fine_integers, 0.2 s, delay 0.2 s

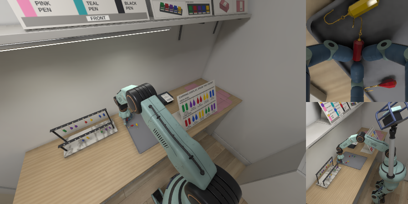R 603 82 6, 0 0 -100, -86 -51 0, 15, tips 0 -15 133, 14 8 133, -13 8 133. Base. Camera 42 167 739, 61 -38 -70, -53 -85 0
60311,8215,620,27242,-15587,-43,1496,0,-1462,13277,1411,793,13290,-1337,810,13274,0,0,0

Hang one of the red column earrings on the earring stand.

60312,8224,592,27242,-15587,-41,894,0,-1262,13177,1111,593,13090,-1037,610,13074,4,0,1
